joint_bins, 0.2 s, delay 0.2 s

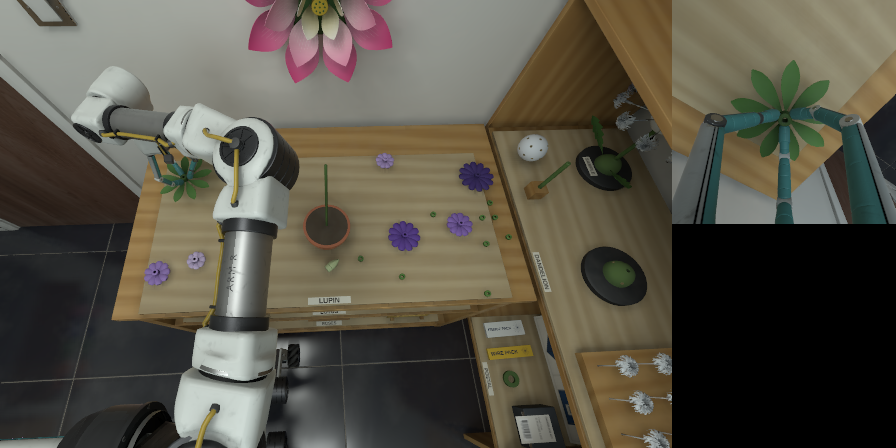R joints 112 11 -108 84 105 -76 -27, 658 44 841, 0 1 -100, -11 99 1, 14, tips 0 -12 199, 13 8 199, -11 7 199. Torso joints 242. Base. Camera 172 -343 1587, 40 -3 -91, -4 -100 2

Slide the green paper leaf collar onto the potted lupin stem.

144 137 134 135 140 117 127 0 128 128 128 128 128 128 128 128 128 126 128 128 128
